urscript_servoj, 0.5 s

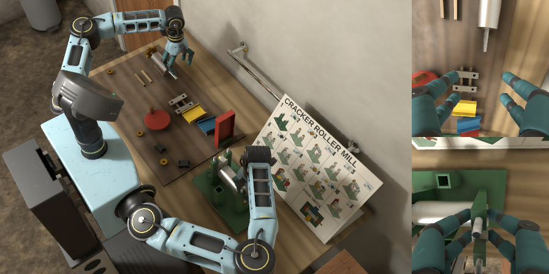R joints 109 65 -109 120 -82 82 -37, 410 -230 955, 0 6 -100, 1 -100 -6, 17, tips 19 -17 130, 19 16 130, -19 16 130, -19 -17 130. L joints 110 57 -111 83 -78 87 30, 526 348 984, 0 -1 -100, 100 10 0, 61, tips 18 39 131, 19 -39 131, -19 -39 131, -19 38 131. Torso joints 676. Base. Camera -42 -641 2119, 33 47 -82, 81 -58 -1
servoj([1.8946, 1.1277, -1.8942, 2.1017, -1.4342, 1.4282, -0.6430]) # right
rq_move(216) # right
set_thumb([0.019, -0.017, 0.130]) # right
set_index([0.019, 0.016, 0.130]) # right
set_middle([-0.019, 0.016, 0.130]) # right
set_ring([-0.019, -0.017, 0.130]) # right
servoj([1.9208, 0.9914, -1.9371, 1.4563, -1.3654, 1.5176, 0.5214]) # left
rq_move(115) # left
set_thumb([0.018, 0.039, 0.131]) # left
set_index([0.019, -0.039, 0.131]) # left
set_middle([-0.019, -0.039, 0.131]) # left
set_ring([-0.019, 0.038, 0.131]) # left
set_torso([0.676])
set_base([0.000, 0.000, 0.0000])

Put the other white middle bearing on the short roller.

servoj([1.8915, 1.1242, -1.8966, 2.1006, -1.4369, 1.4253, -0.6409]) # right
rq_move(251) # right
set_thumb([0.019, 0.002, 0.123]) # right
set_index([0.019, -0.014, 0.114]) # right
set_middle([-0.019, -0.016, 0.111]) # right
set_ring([-0.019, 0.015, 0.112]) # right
servoj([1.8022, 1.0530, -1.9818, 1.0955, -1.3728, 1.4338, 0.0219]) # left
rq_move(114) # left
set_ring([-0.019, 0.039, 0.131]) # left
set_base([0.000, 0.000, 0.0001])
